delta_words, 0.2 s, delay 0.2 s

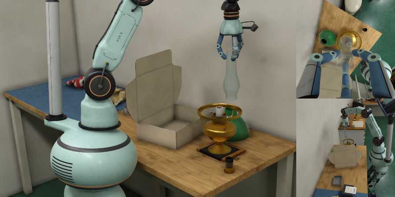R 314 391 1687, 1 100 0, -82 1 -58, 35, tips 0 -25 147, 22 13 147, -23 13 146. Base. Camera 1592, -2 31 95, 100 5 0

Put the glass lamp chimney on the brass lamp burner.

R left 49 down 39 near 5 tipaway 0 close 15t500511495i485491493m514492494 B500500500
